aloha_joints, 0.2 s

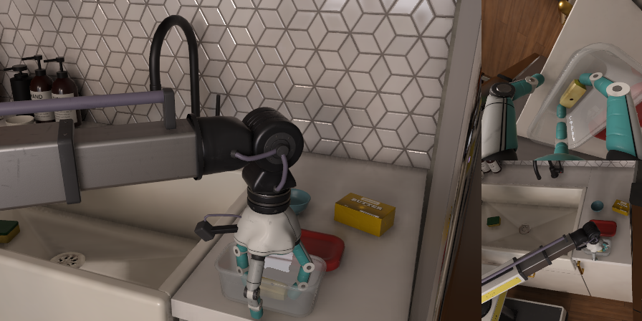R joints -38 118 121 0 -90 -51, 582 423 22, 0 0 -100, 0 100 0, 64, tips 0 -40 147, 35 20 147, -35 20 147. Torso joints 698. Camera 773 -163 495, -34 86 -39, 93 37 0
[-0.669, 0.118, 0.121, 0.006, -1.571, -0.898, 0.45, 0.000, -0.040, 0.147, 0.035, 0.020, 0.147, -0.035, 0.020, 0.147, 0.698]

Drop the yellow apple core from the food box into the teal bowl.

[-0.669, 0.118, 0.121, 0.006, -1.571, -0.898, 0.33, 0.000, -0.037, 0.146, 0.032, 0.018, 0.146, -0.031, 0.018, 0.146, 0.697]
